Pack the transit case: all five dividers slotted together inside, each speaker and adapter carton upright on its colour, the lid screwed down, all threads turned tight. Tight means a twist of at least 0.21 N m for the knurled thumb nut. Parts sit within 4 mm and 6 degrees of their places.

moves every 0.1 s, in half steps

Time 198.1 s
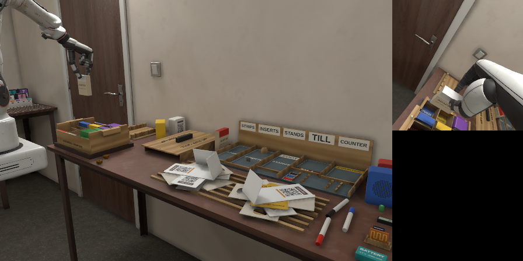C514 R348525655505600507564491576010t522544676i522586678m509564589r486561579l469560572e329447519

B510484500
B519471500
B526461499
B529456499
B529454500
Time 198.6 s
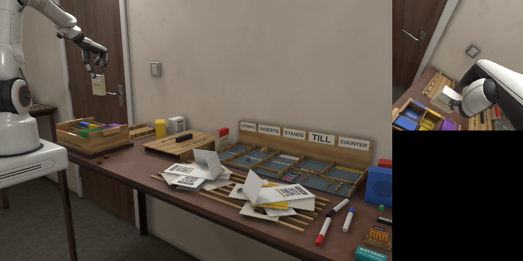C514 R371525652505600507564491576010t522544676i522586678m509564589r486561579l469560572e348447517

B526459500
B520469499
B513481500
hold
hold
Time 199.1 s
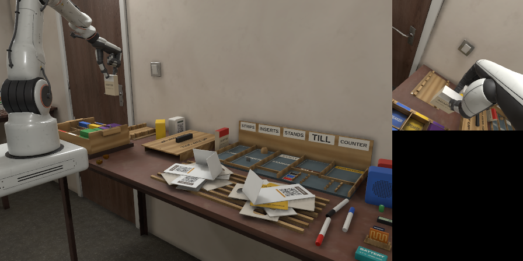C514 R385525650505600507564492576010t522544676i522586678m509564589r486561579l469560572e365447515

hold
R502498498500500498500
hold
hold
hold
hold
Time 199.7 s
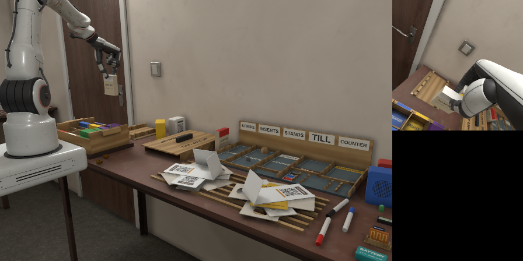C514 R384525651506600507564491576010t522544676i522586678m509564589r486561579l469560572e365447515

R484498482
R466498464
R446500446
R432506434
R426522430
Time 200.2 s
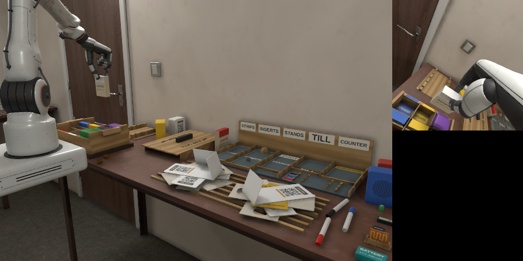C514 R373526641506600507564490576010t522544676i522586678m509564589r486561579l469560572e363444506

R428540432
R440566442
R452584454
R470592470
R484592482
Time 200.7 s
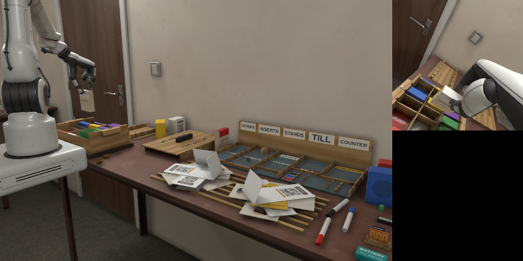C514 R358544627507600507564490576010t522544676i522586678m509564589r486561579l469560572e361443501

R496574492
R500548496
R502522496
hold
hold
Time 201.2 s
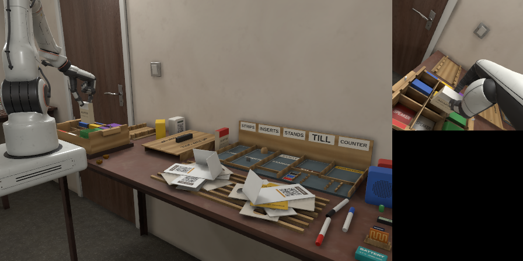C514 R358557626506600507564491576010t522544676i522586678m509564589r486561579l469560572e360444506

Rt500510497
R500500500
R500512500
R498526500498498500500
R498544498500498498500
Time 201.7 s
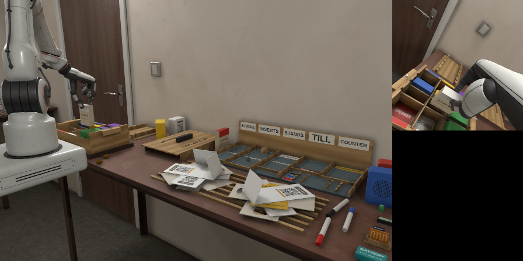C514 R357561626506600506563491577010t521544676i522586678m509564589r486561579l469560572e359445508

R498556496504500498500
R498566494506500498500
R498566494506500496500
R496564494504500496500
R496558494504500496500
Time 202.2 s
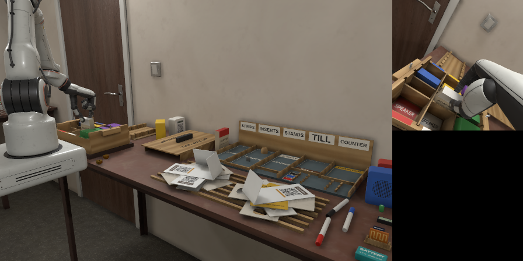C514 R357579626509599510563487577010t521544676i522586678m509564589r486561579l469560572e356448517

R498544496504500498500
R500528498
R502522496
R502520496
R502512498
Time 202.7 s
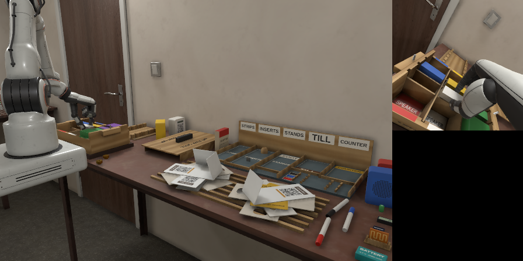C514 R356587625510599511563485576010t521544676i522586678m509564589r486561579l469560572e354451523

hold
hold
hold
R500496498t501505499i501495499
Rt499500500i500499500
Rt500499500i500501500
